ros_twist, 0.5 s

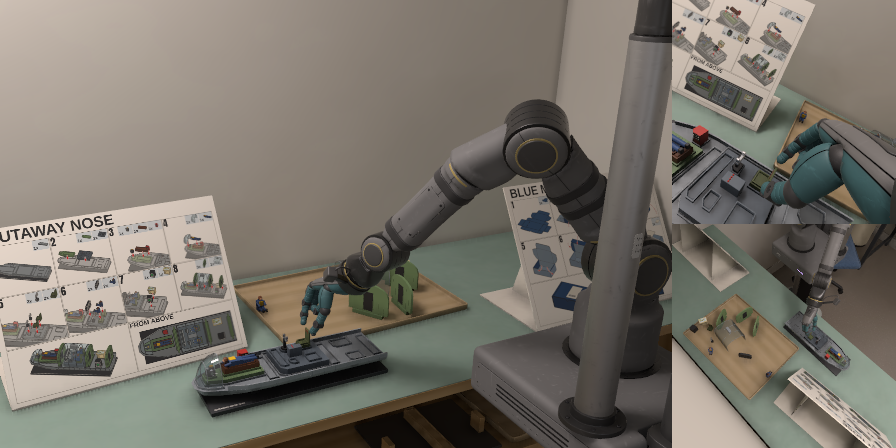R 397 377 92, 1 40 -92, 100 1 1, 16, tips 13 20 105, 13 59 106, 6 36 62. Base. Camera -670 864 710, 84 -42 -34, -44 -90 2

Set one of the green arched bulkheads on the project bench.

twist: {linear: {x: 0.000, y: 0.000, z: 0.000}, angular: {x: 0.00, y: 0.00, z: 0.00}}
gripper: {position: 0.063}
thumb: {thumb_x: -0.001, thumb_y: -0.053, thumb_z: -0.001}
index: {index_x: 0.007, index_y: 0.052, index_z: -0.001}
middle: {middle_x: -0.004, middle_y: 0.066, middle_z: 0.082}
cmd_vel: {linear: {x: 0.000, y: 0.000}, angular: {z: 0.000}}
